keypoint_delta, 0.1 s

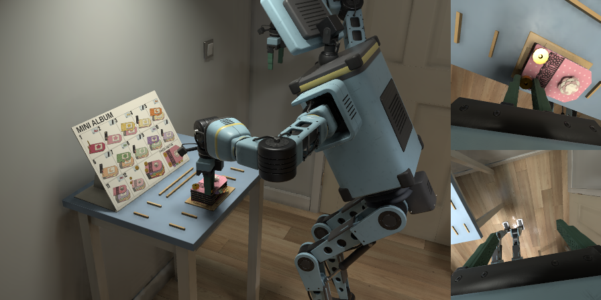R 222 527 1969, 0 100 0, 45 0 89, 110. L -51 749 1264, 0 100 0, 28 0 96, 22. Base. Camera 813, 0 44 90, 100 0 0

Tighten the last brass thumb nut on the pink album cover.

L500500500524499503476499498 B500500500
